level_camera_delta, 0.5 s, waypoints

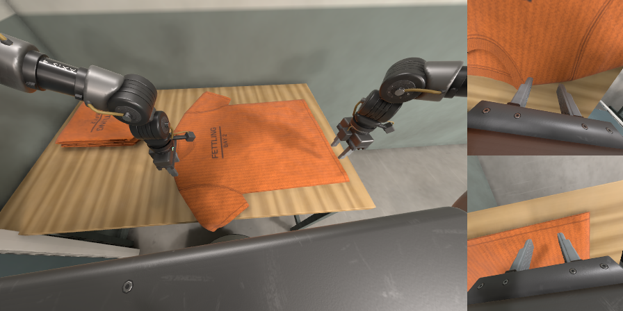R 406 504 364, -1 100 0, 11 0 -99, 49. L -211 504 291, 0 100 0, 12 0 -99, 49. Base. Head -8 56. Camera 566, 0 83 56, 100 0 0

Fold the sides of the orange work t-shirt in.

R501547503501500499500 L502546501500500500500 B500500500 E501500
